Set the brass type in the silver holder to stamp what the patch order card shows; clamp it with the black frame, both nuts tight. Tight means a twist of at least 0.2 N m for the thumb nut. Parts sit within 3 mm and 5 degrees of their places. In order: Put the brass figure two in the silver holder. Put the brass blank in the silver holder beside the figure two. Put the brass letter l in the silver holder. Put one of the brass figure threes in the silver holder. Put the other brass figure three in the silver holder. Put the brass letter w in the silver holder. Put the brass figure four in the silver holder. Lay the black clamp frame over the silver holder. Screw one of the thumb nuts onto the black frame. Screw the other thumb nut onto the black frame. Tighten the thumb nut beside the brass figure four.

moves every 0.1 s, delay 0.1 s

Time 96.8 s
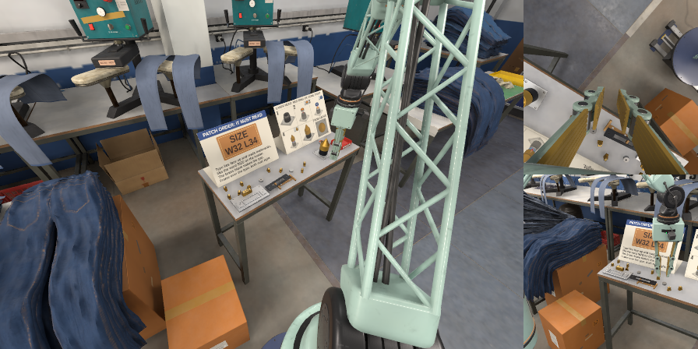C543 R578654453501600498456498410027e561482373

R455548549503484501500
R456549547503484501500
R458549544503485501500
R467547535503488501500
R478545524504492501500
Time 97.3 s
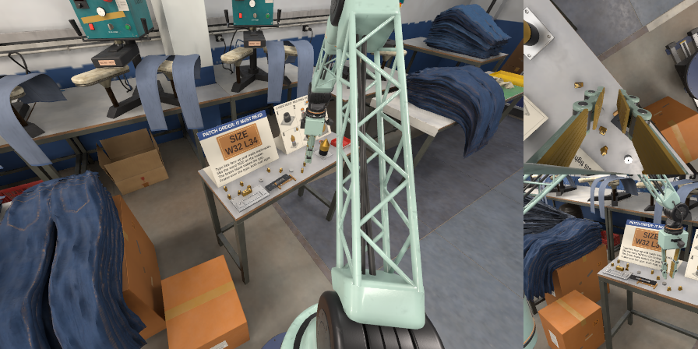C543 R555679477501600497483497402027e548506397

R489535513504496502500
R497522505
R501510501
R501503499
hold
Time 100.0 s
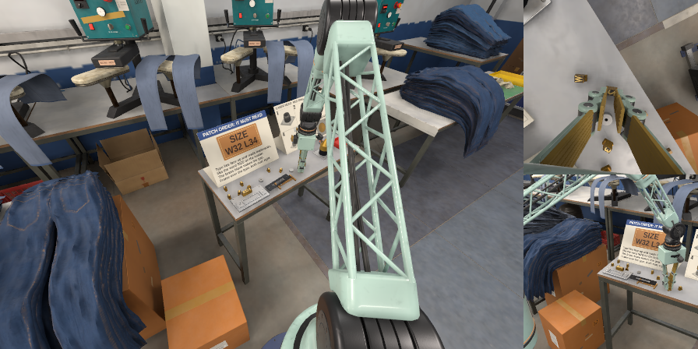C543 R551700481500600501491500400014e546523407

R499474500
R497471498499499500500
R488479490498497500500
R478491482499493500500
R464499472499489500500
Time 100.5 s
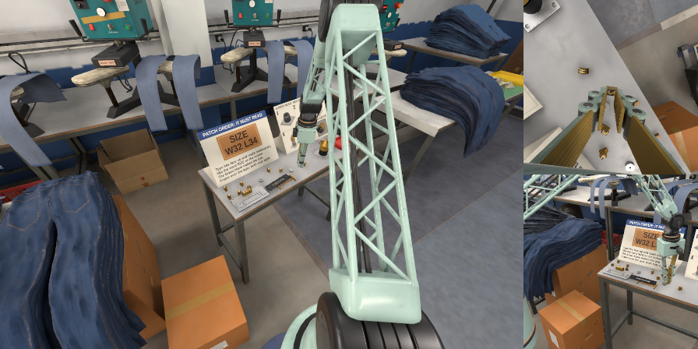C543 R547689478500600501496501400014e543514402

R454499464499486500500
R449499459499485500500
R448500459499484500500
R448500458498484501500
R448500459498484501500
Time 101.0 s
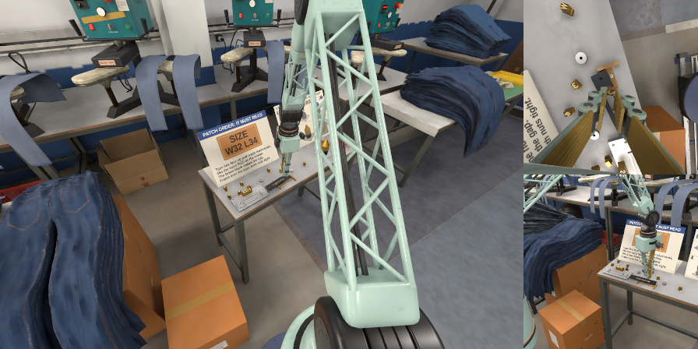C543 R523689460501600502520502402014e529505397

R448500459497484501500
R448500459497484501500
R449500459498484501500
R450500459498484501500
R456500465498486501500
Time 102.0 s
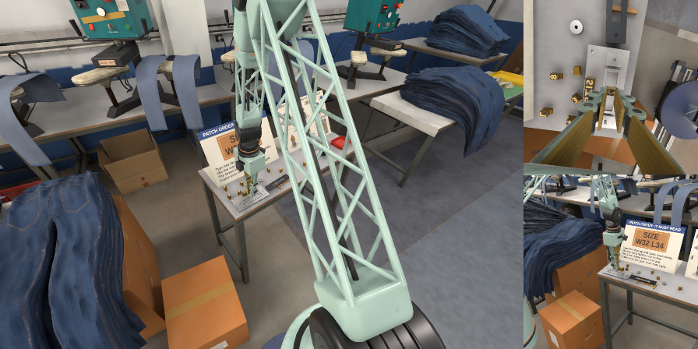C543 R483693427500600500560500420014e496499386

R500508501
hold
hold
hold
R501500501
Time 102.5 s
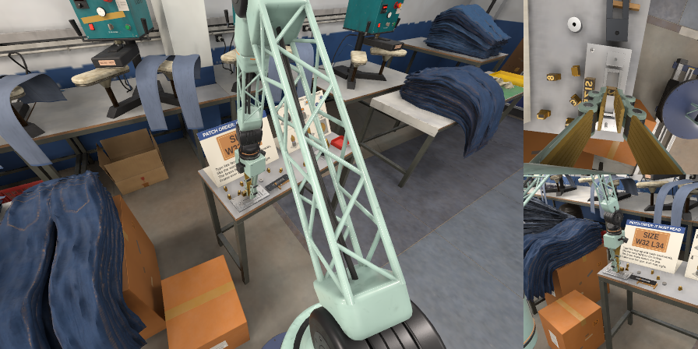C543 R483695428500600500560500420014e496500387

R501501501500499500500
R501502501
R501503500
R501504500
R500506500
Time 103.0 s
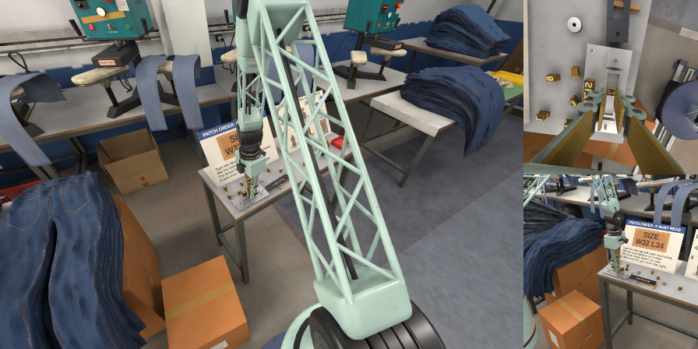C543 R483696428500600500560500420014e497501388

R500506500
R500504500
hold
hold
hold
R500501500500500500510
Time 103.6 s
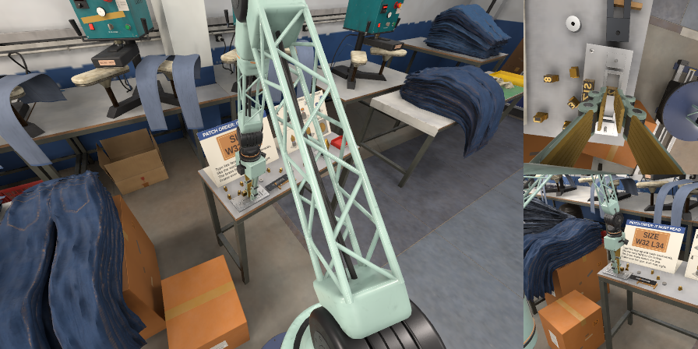C543 R483698428500600500560500420014e496503389

R500501500500500500508
hold
hold
R500499500
R500494500
R500488500500500500504
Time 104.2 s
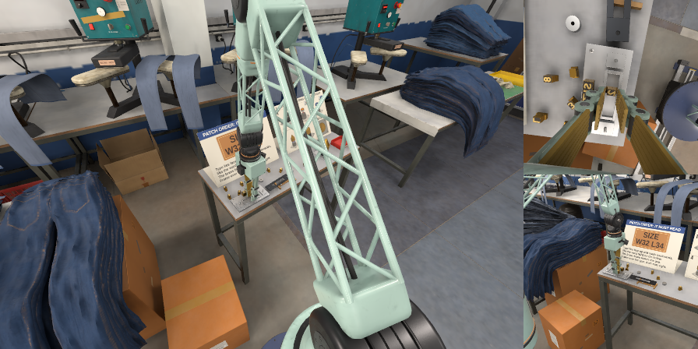C543 R483698428500600500560500420023e496502388

R500484501500501500500
R499485502500504500500
R498492507500513500500
R496497513500523500500
R494501519499533500500
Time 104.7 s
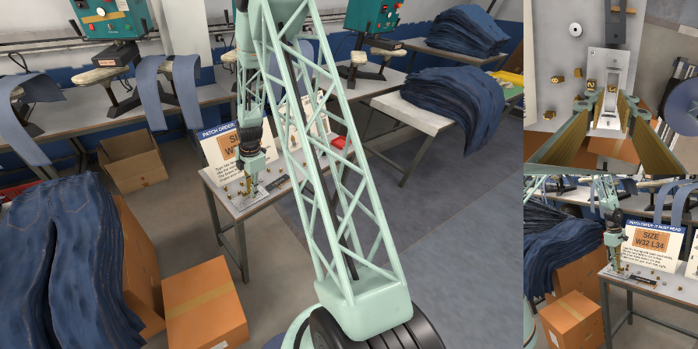C543 R483691430500600501553501415027e497498386

R493500522499539500500
R493500524500542500500
R493500524501542500500
R493500524501542500500
R493500524501541500500
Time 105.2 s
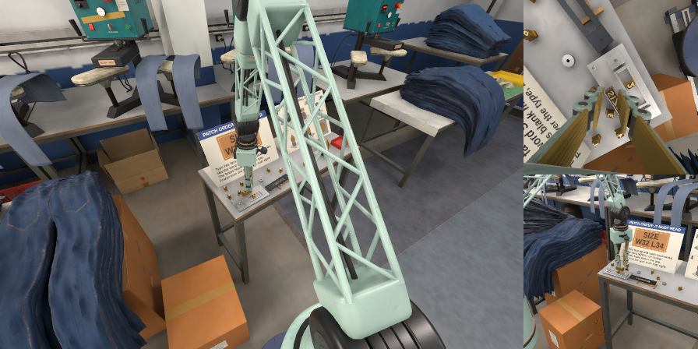C543 R480691441500600499487499401027e496502389

R493501521501538500500
R495501515501528500500
R497501510501517500500
R499503505501508500500
R500505501
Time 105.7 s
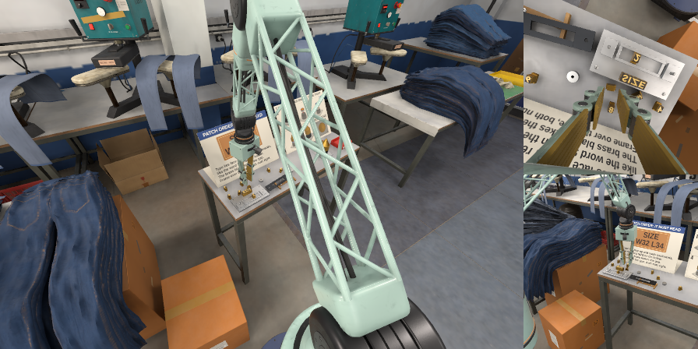C543 R477692450500600499434500424027e495507392

hold
hold
hold
hold
R500508500
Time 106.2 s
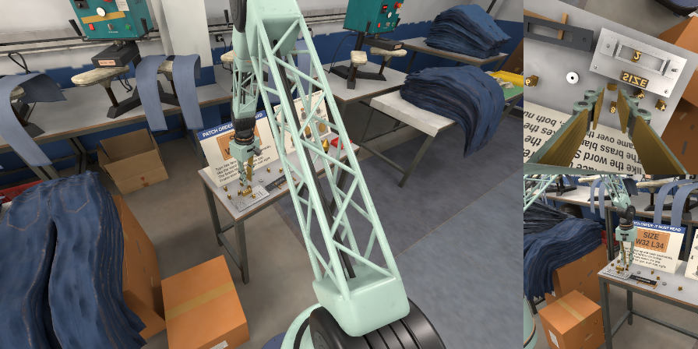C543 R477693450500600500433500426027e495507392

R500515500500499500500
R499518500
R499513500
R500508499
R500506500
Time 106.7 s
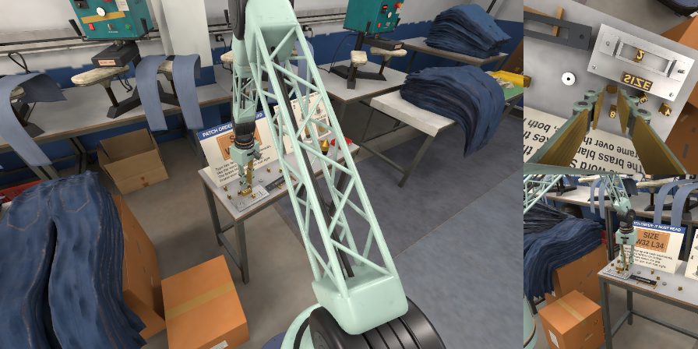C543 R476699450500600500433500425027e494512395

R500503500
hold
R500500500500500500473
hold
hold
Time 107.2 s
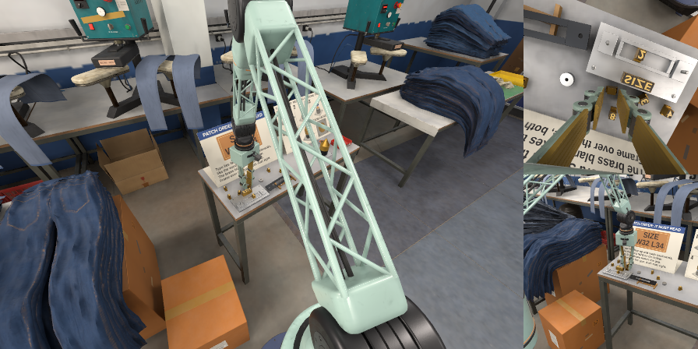C543 R477701450500600500434500425027e494513396

hold
hold
hold
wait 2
R500493500
R500485500
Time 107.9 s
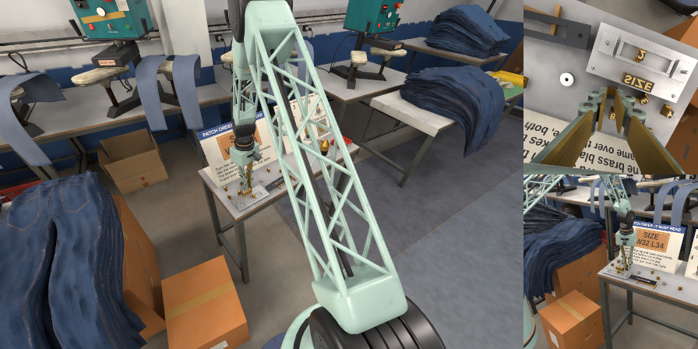C543 R477700450500600500434500425014e494513395

R500474499500499500500
R501471497500496500500
R502478491499486500500
R502491485499475500500
R502499480499466500500
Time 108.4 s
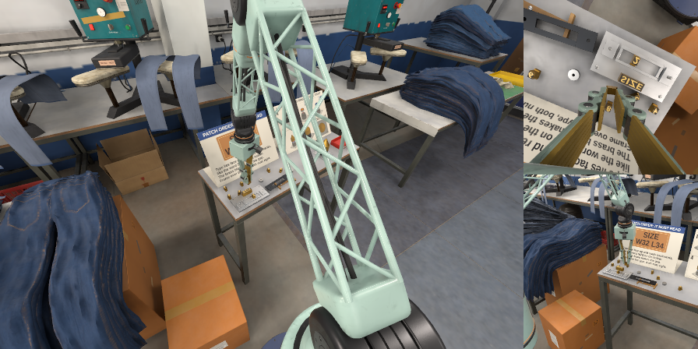C543 R477689448500600501445500417014e495504390

R503500475499461500500
R504499473500459500500
R504500474499458500500
R504500474499458499500
R504500475499459499500
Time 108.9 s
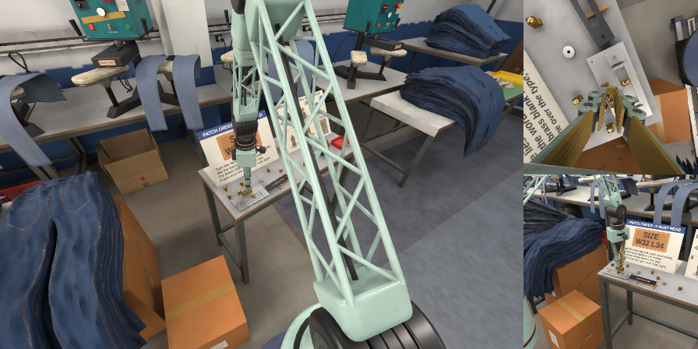C543 R479689435500600501515501401014e495499386

R503500476499462500500
R502503483499473500500
R501510491498486500500
R501514497498495500500
R501514499
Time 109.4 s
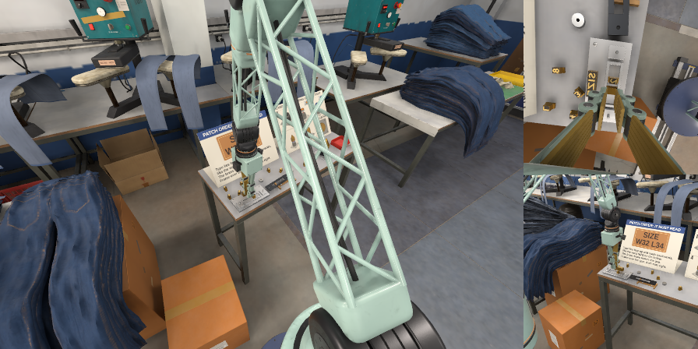C543 R480693426500600499560499420014e494498385

R500508500
R500503500501500500500
R500500500
hold
hold
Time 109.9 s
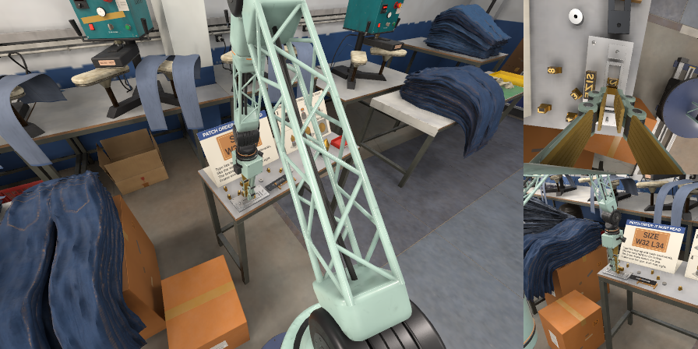C543 R480695426500600500560500420014e494500386

hold
R501501501
hold
R501502500
R501504500
R501507500
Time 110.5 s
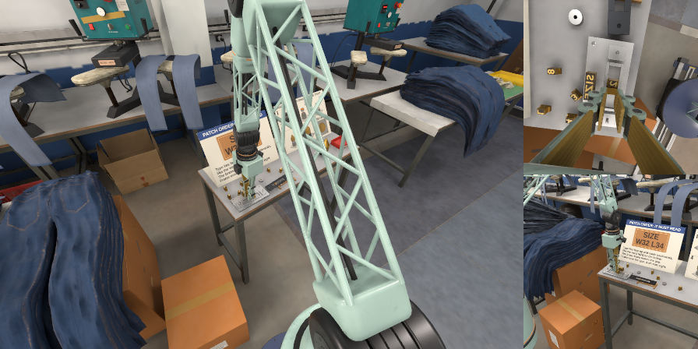C543 R480695426500600500560500420014e494500386

R500506500
R500504500
hold
hold
R500501500500500500510
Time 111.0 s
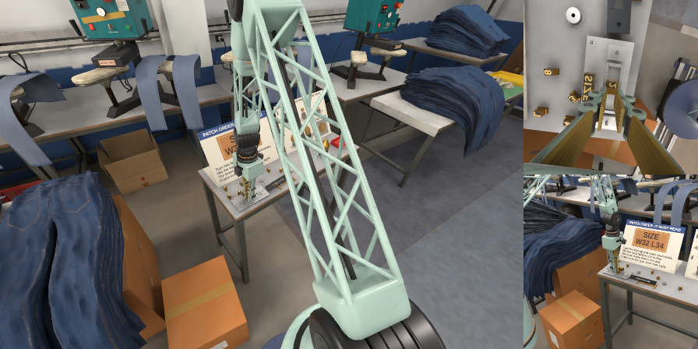C543 R481698426500600500560500420014e494502388

R500501500500500500508
hold
hold
hold
R500494500
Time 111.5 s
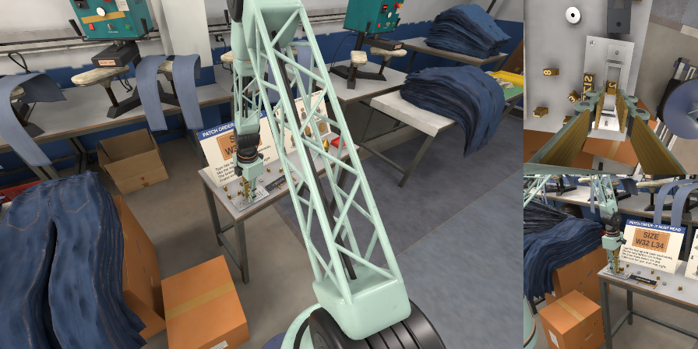C543 R481698426500600500560500420023e494502388

R500488500500500500504
R499484501500502500500
R498487501500504500500
R495492503500514500500
R492497506500526500500
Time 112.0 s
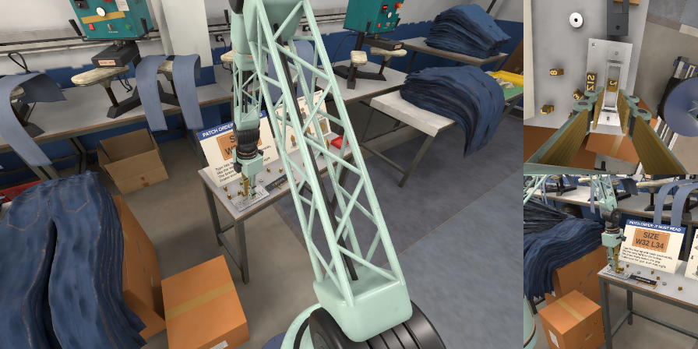C543 R480692426500600500556500417027e494498384

R488500509499535500500
R487500510499539500500
R487500509500540500500
R486500509501540500500
R486501509500540500500
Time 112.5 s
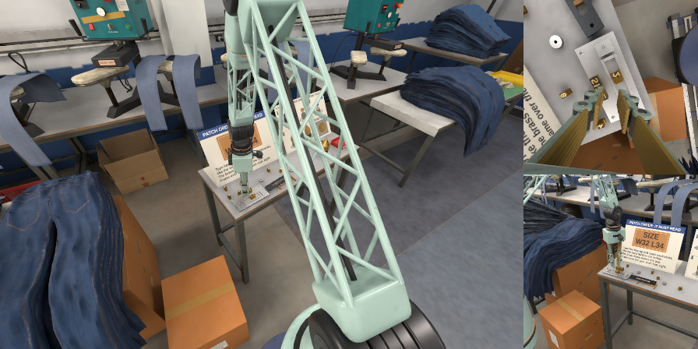C543 R475691431500600500500500400027e492500385

R486500509500540500500
R487500510500540500500
R487500510501539500500
R487500509501539500500
R486500509501539501500
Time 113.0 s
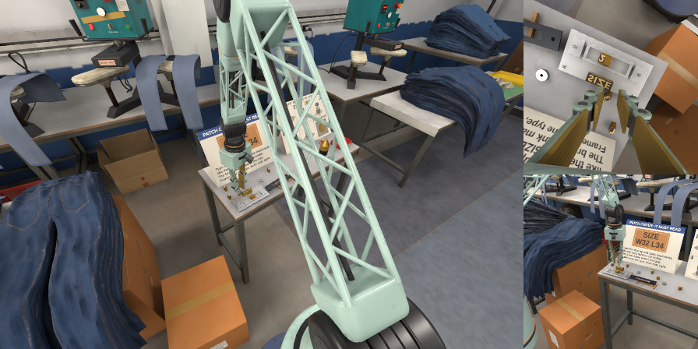C543 R467692436501600500428500431027e486503385

R486500509501540501500
R487500510500540500500
R487500510500539500500
R487500509501539501500
R487500509501540501500
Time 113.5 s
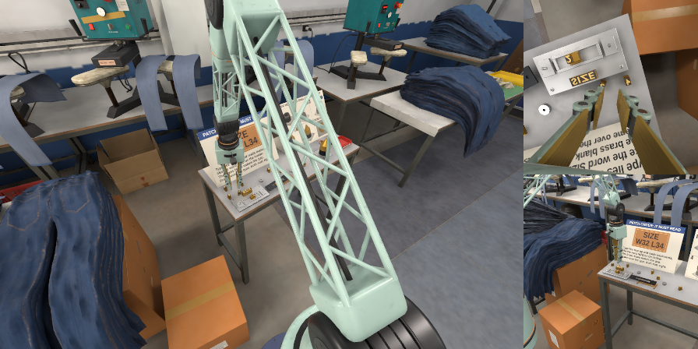C543 R460692441501600499400501497027e483506386

R486500510501540500500
R486500510500540500500
R486500508500539501500
R488500509501536501500
R491501507501528500500
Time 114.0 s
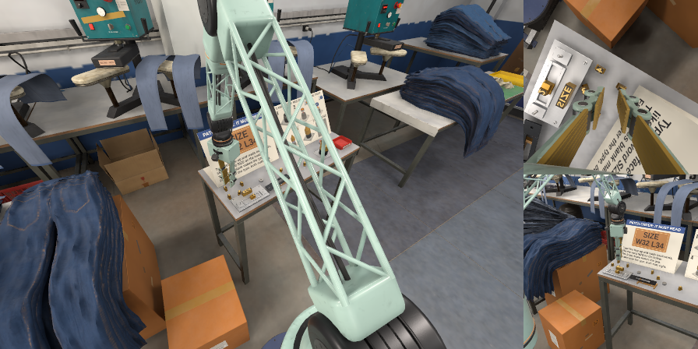C543 R453691445500600499419501559027e480508387

R494501505501519500500
R497504502500509501500
R499505501
hold
R500500500501500500500
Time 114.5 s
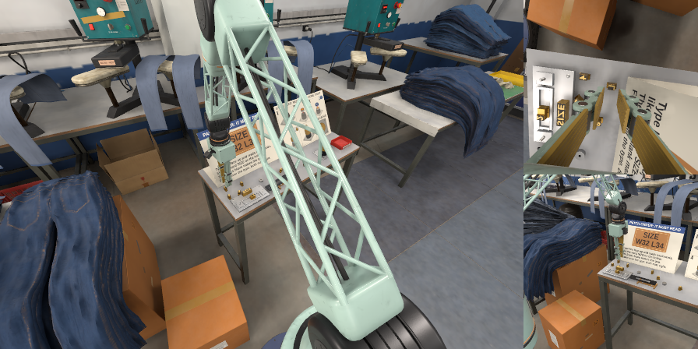C543 R450693447500600499441501580027e478511388

hold
hold
R500508499
R500515499
R500517499
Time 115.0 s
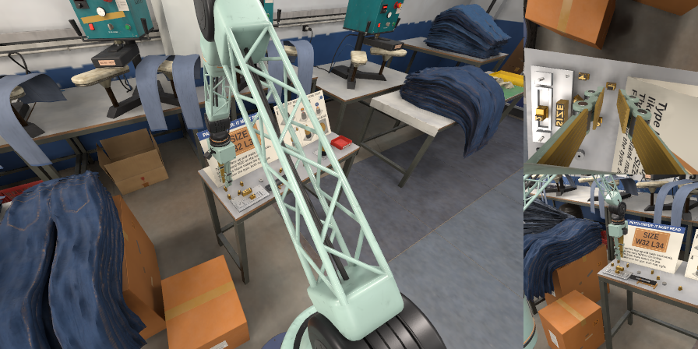C543 R450695448500600500441500581027e477513389

R500513499
R500508500
R499506500
hold
hold
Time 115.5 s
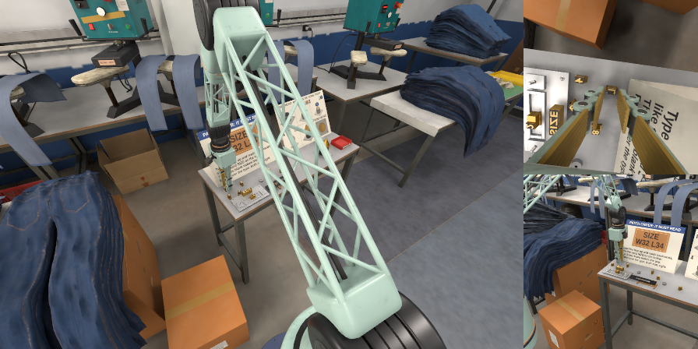C543 R450700447500600500441500580027e477516390

R501500500500500500473
hold
hold
hold
hold
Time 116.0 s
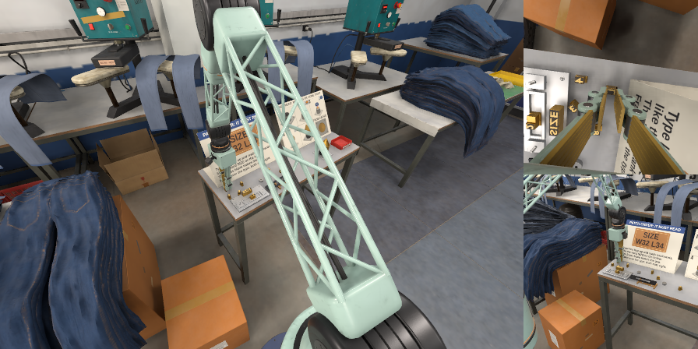C543 R450700447500600500441500580015e477516391

hold
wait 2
R500494500
R500486500
R500475500500499500500
R500470499500497500500
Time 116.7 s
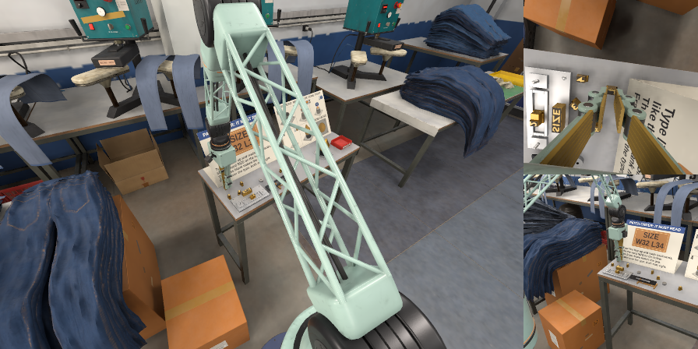C543 R450697447500600500441500580014e477514389

R503478497499489500500
R506490495499480500500
R509499493499470499500
R512499490499463500500
R513499489500460500500
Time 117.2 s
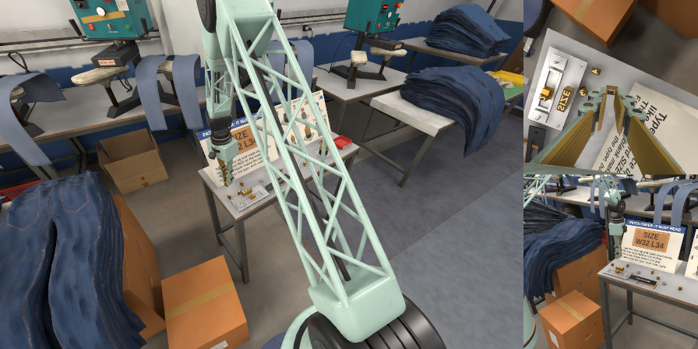C543 R453689445500600500416500555014e480506385

R513500490500459500500
R512500489499459499500
R512500490499460499500
R512500490499460499500
R512500490500460500500
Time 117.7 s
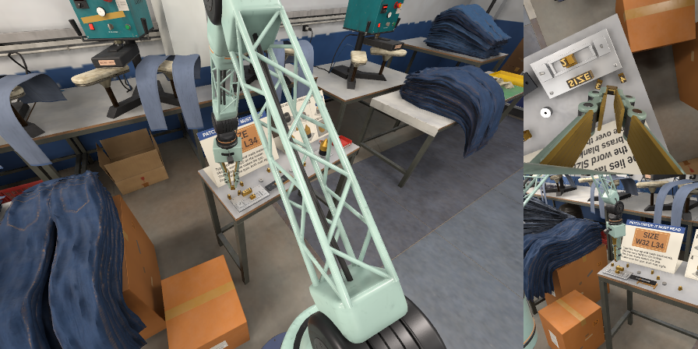C543 R460689439500600500403500476014e484502384

R512500489500459500500
R513500489500459500500
R513499489499460499500
R512500490499460499500
R512500490499460499500
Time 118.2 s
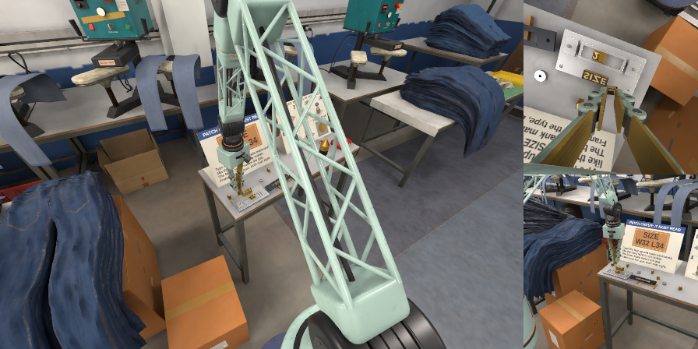C543 R467689433500600500445500417014e488499383

R512500490499459499500
R512500489499460500500
R512500489500460500500
R513499490500460500500
R513499490499461499500
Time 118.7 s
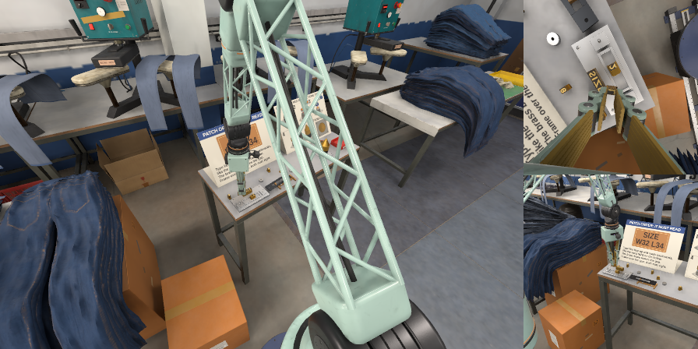C543 R473689428500600500509500400014e490497382

R511500491499464499500
R509502492499469500500
R506506495500479500500
R503511498500490500500
R501513499
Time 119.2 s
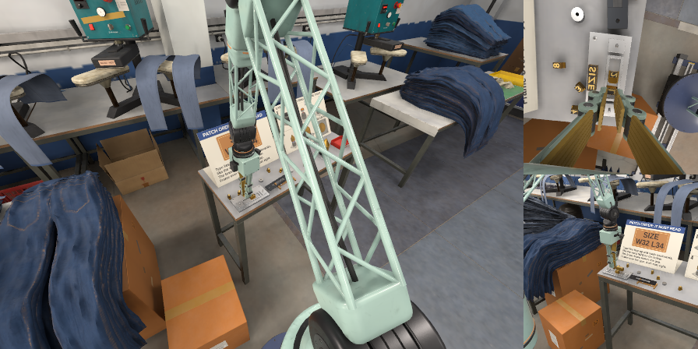C543 R477691424500600500559500419014e493497383

R500512500
R500507500
hold
hold
hold
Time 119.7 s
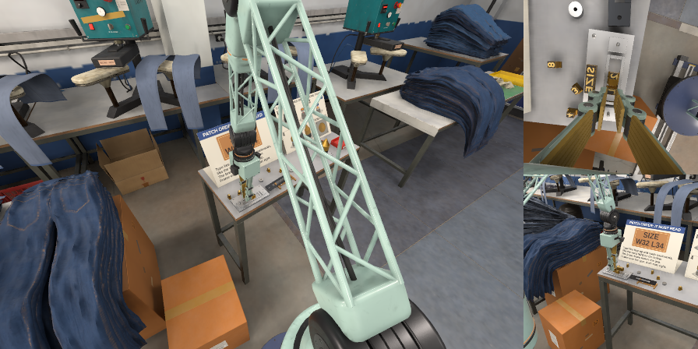C543 R478695424500600500559500419014e492500385

R500500500500499500500
R501501500
hold
R501503500
R501504500
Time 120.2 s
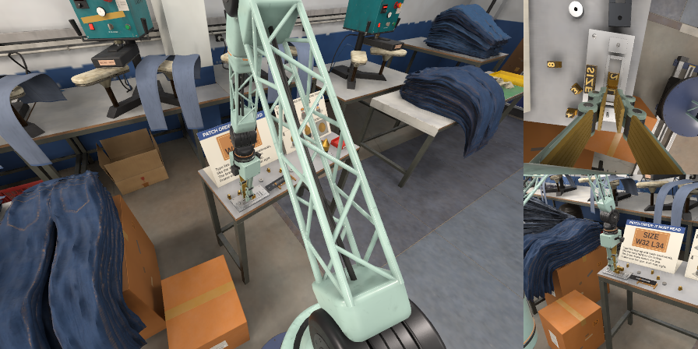C543 R478695424500600500560500420014e492500385

R500507501
R500506500
R500504500
hold
hold
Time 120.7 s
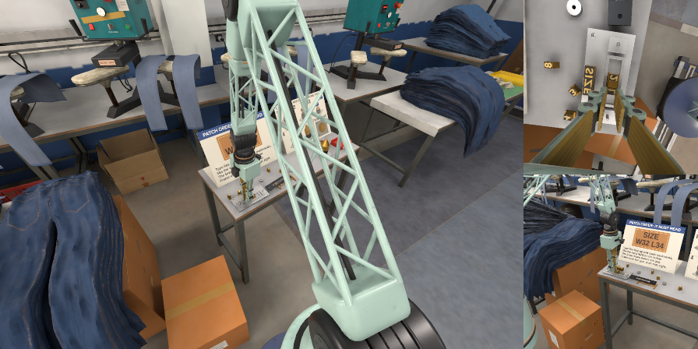C543 R478697424500600500560500420014e492502387

hold
R500501500500500500510
R500501500500500500508
hold
hold
